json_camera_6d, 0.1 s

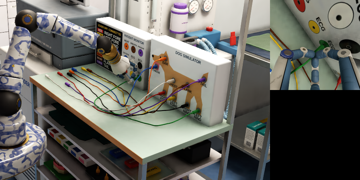R -12 -49 2068, 49 57 66, 83 -7 -55, 4, tips 0 -9 134, 8 5 131, -10 6 134. Base. Camera 842, 5 -91 -40
{"arm": {"position": [-0.012, -0.049, 2.068], "rotation": [0.267, -0.819, 0.508, 0.830, -0.073, -0.554], "gripper": 0.004, "thumb": [0.000, -0.009, 0.134], "index": [0.008, 0.005, 0.131], "middle": [-0.010, 0.006, 0.134]}, "base": [0.000, 0.000, 0.000]}

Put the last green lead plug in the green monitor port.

{"arm": {"position": [-0.011, -0.051, 2.070], "rotation": [0.267, -0.820, 0.507, 0.829, -0.073, -0.555], "gripper": 0.001, "thumb": [0.000, -0.006, 0.132], "index": [0.010, 0.006, 0.132], "middle": [-0.007, 0.004, 0.132]}, "base": [0.000, 0.000, 0.000]}
